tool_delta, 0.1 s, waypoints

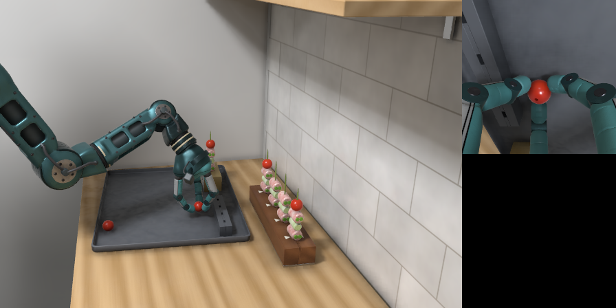R -76 549 1114, 12 99 7, -86 7 50, 22, tips 0 -19 152, 16 9 152, -17 10 152. Base. Camera 587, 0 35 94, 100 -1 0

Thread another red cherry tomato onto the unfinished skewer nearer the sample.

R450425420499500499485t500503499i495497498m505497498 B500500500
